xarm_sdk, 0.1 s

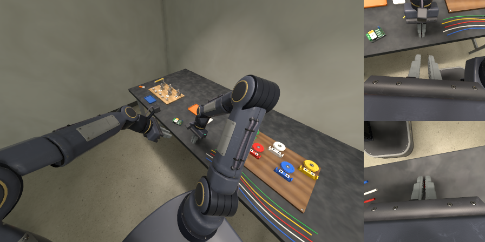R 362 -366 864, 0 27 -96, 100 0 0, 4. L 379 -205 1034, -12 -64 -76, -98 18 1, 15. Camera 38 -49 1500, 57 -40 -71, -58 -82 0
right.set_servo_cartesian([362.1, -366.2, 864.2, -180.0, -15.4, 90.1])
right.set_gripper_position(35)
left.set_servo_cartesian([378.7, -205.1, 1034.1, 179.6, -41.0, -100.3])
left.set_gripper_position(116)

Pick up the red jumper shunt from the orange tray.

right.set_servo_cartesian([362.4, -366.3, 863.6, -180.0, -15.3, 90.2])
right.set_gripper_position(112)
left.set_servo_cartesian([378.5, -213.0, 1029.5, 179.5, -39.7, -99.7])
